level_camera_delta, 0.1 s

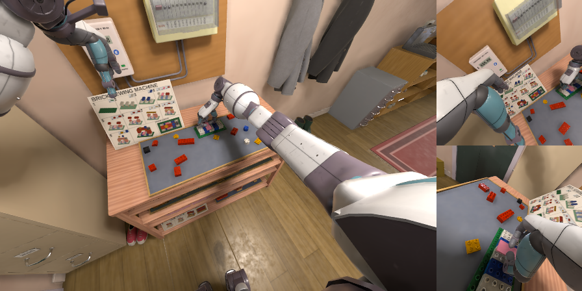R -67 683 705, 0 100 0, -91 0 -40, 2, tips 24 42 132, 27 73 135, 9 54 92. L -324 248 457, 0 100 0, 33 0 -94, 119, tips 22 14 152, 30 -130 154, 6 -130 154. Camera 1497, 0 78 62, 100 0 0

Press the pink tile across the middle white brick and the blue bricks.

R500512500500500500498t500501500i500498499m500500499 L500500500
